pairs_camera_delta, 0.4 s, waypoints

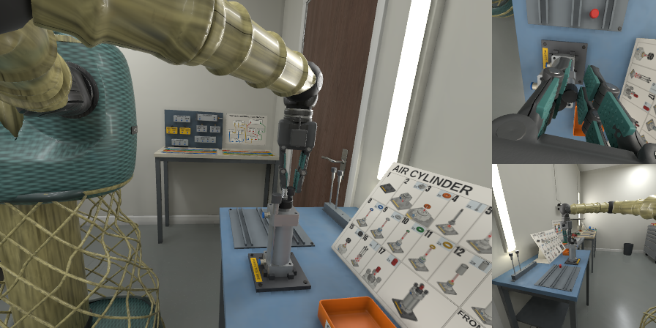R 108 44 545, -6 97 23, 100 8 -6, 20. Base. Camera 376, 6 -97 -22

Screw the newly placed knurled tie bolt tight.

position x=+13 y=+3 z=-8 rotation rx=-3.2 ry=+49.0 rz=+11.1 grip=-10 | base forward=+0 left=+0 turn_left=+0.0
